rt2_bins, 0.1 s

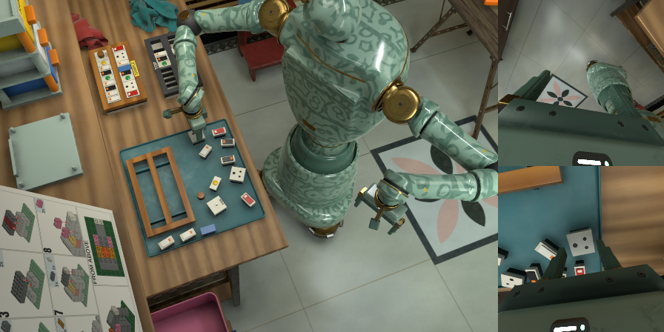R 436 -285 822, 0 -1 -100, -35 -94 1, 57. L 330 379 987, 0 0 -100, 0 -100 0, 110. Base. Camera 929 444 2214, -34 -32 -89, -70 72 1

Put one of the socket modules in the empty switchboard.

0 128 128 128 128 128 128 123 128 128 128 128 128 128 0 128 128 128
